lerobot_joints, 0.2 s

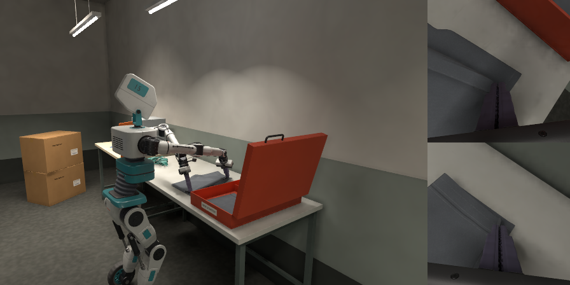R joints 80 9 -99 27 -78 45 -13, 760 -138 834, 47 25 -85, 46 -89 0, 3. L joints 97 -15 -116 87 -89 44 57, 343 -210 830, 6 -34 -94, -72 -67 20, 2. Torso joints 354. Base. Camera -685 -1692 1512, 63 75 -19, 77 -64 1
{"right_j1.pos": 80.1, "right_j2.pos": 9.5, "right_j3.pos": -99.4, "right_j4.pos": 27.4, "right_j5.pos": -77.7, "right_j6.pos": 44.6, "right_j7.pos": -13.3, "right_grip.pos": 2, "left_j1.pos": 97.0, "left_j2.pos": -14.5, "left_j3.pos": -115.8, "left_j4.pos": 86.9, "left_j5.pos": -89.1, "left_j6.pos": 44.3, "left_j7.pos": 57.3, "left_grip.pos": 2, "t1.pos": 354.3, "forward.pos": 0.0, "left.pos": 0.0, "turn_left.pos": 0.0}

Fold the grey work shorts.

{"right_j1.pos": 80.0, "right_j2.pos": 9.3, "right_j3.pos": -99.1, "right_j4.pos": 26.8, "right_j5.pos": -77.5, "right_j6.pos": 44.7, "right_j7.pos": -13.8, "right_grip.pos": 1, "left_j1.pos": 96.9, "left_j2.pos": -14.5, "left_j3.pos": -115.8, "left_j4.pos": 86.9, "left_j5.pos": -89.1, "left_j6.pos": 44.2, "left_j7.pos": 57.4, "left_grip.pos": 1, "t1.pos": 354.2, "forward.pos": 0.0, "left.pos": 0.0, "turn_left.pos": 0.0}
